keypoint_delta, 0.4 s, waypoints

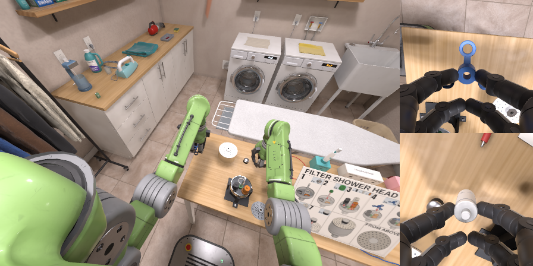R 301 712 391, 0 100 1, 19 1 -98, 21, tips 18 -18 146, 18 18 146, -18 9 143, -18 -7 143. L -7 610 409, 0 100 0, 26 0 96, 17, tips 18 16 146, 18 -17 146, -18 -7 143, -18 6 143. Base. Camera 1680, 0 77 63, 100 0 0

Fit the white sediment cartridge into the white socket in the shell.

R460473470520499479478499515t500509497i500487496m500498500r500502500 L500500500496500486504500515t500490496i500515494m500504498r500495498 B500500500
